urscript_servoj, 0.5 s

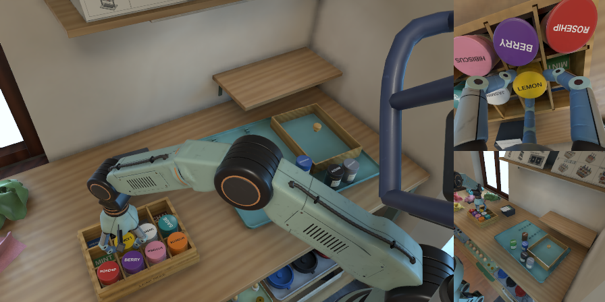R joints -27 56 63 -3 56 -4, 569 300 78, 0 0 -100, 84 54 0, 46, tips 0 -31 146, 28 16 146, -26 16 146. Torso joints 311. Base. Camera 15 490 974, 50 -50 -71, -66 -75 5
servoj([-0.4766, 0.9813, 1.1019, -0.0446, 0.9775, -0.0700])
rq_move(172)
set_thumb([0.000, -0.031, 0.146])
set_index([0.028, 0.016, 0.146])
set_middle([-0.026, 0.016, 0.146])
set_torso([0.311])
set_base([0.000, 0.000, 0.0000])

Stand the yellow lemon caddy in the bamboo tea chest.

servoj([-0.4753, 0.9811, 1.0976, -0.0369, 0.9878, -0.0756])
rq_move(165)
set_thumb([0.000, -0.034, 0.146])
set_index([0.030, 0.018, 0.146])
set_middle([-0.029, 0.018, 0.146])
